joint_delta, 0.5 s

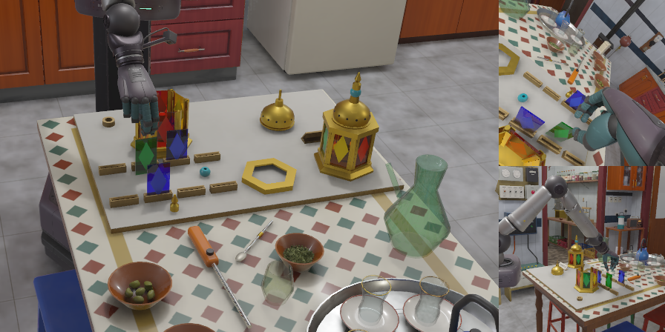R joints 6 47 18 92 -29 1 10, 665 123 140, 10 4 -99, 93 35 10, 16, tips 15 32 124, 24 62 125, 7 62 125, -10 40 66, -21 39 59. Torso joints 685. Camera 2153 218 1039, -83 8 -55, 4 100 8

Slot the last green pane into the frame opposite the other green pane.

R490523487496499479498500t500500500i500501500m500501500r500500500l500500500
